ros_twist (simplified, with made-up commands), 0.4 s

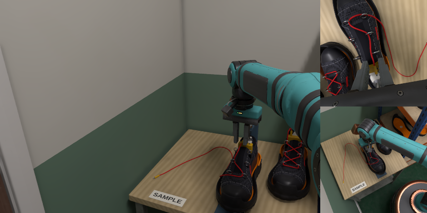R 563 391 156, 0 1 -100, -7 100 1, 20. Camera -238 77 615, 73 58 -36, 61 -79 -7

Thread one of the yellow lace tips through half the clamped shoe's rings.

twist: {linear: {x: 0.003, y: 0.000, z: -0.009}, angular: {x: 0.00, y: 0.00, z: 0.00}}
gripper: {position: 0.015}
